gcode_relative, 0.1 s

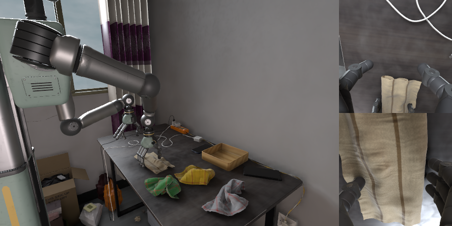R 469 47 753, 1 1 -100, -99 -16 -1, 97, tips 0 -58 145, 23 57 146, 0 57 146, -23 57 147. L 425 268 839, -1 0 -100, 99 15 -1, 69, tips 0 44 145, 23 -102 129, 0 -43 147, -23 -103 129. Base. Camera 146 -873 1255, 43 87 -23, 89 -45 -4

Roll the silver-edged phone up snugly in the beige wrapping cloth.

T1 G91 G1 X-0.2 Y0.0 Z-0.8 A0.0 B0.0 C0.0 S97.4
T2 G91 G1 X-0.4 Y1.5 Z0.1 A0.0 B0.0 C0.0 S69.4
